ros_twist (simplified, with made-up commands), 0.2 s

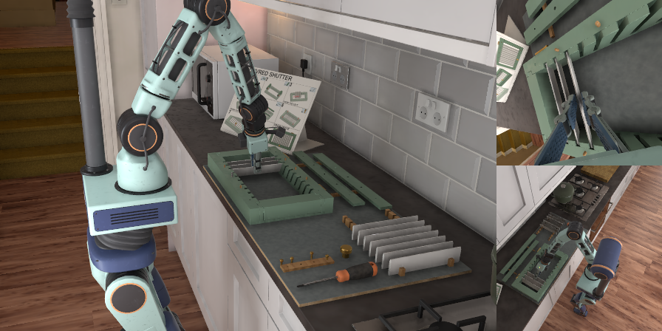R 434 235 59, 21 48 -85, -1 -87 -49, 14. Base. Camera -135 -1335 712, 30 88 -36, 95 -32 1

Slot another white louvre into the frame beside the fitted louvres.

twist: {linear: {x: 0.004, y: -0.046, z: 0.072}, angular: {x: 0.00, y: 0.00, z: 0.00}}
gripper: {position: 0.014}
cmd_vel: {linear: {x: 0.000, y: 0.000}, angular: {z: 0.00}}
